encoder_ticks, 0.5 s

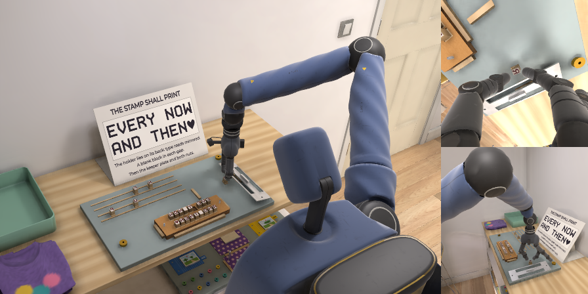R joints 126 37 -133 113 -62 19 -168, 718 -246 73, -1 0 -100, 85 -53 0, 72, tips 0 -20 177, 15 24 178, -15 126 155. Torso joints 551. Base. Camera -498 650 1310, 66 -46 -60, -54 -84 6
3480,2465,539,3329,1342,2261,137,72,0,-20,177,15,24,178,-15,126,155,551,0,0,2048

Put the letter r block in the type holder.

3440,2481,574,3324,1317,2236,145,72,0,-20,177,15,24,178,-15,126,156,552,0,0,2048
